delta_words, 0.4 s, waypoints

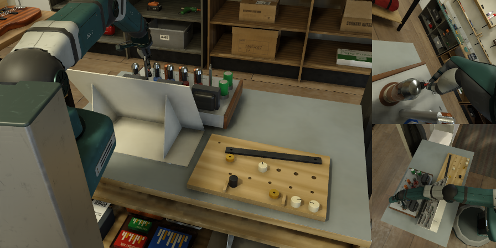R -168 652 1311, 17 98 4, -8 -3 100, 0, tips 15 38 125, 16 55 126, 6 44 66. Base. Camera 767, -2 59 81, 100 3 0

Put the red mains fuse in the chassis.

R down 7 open 1t501506498i501493498m500500500 B500500500
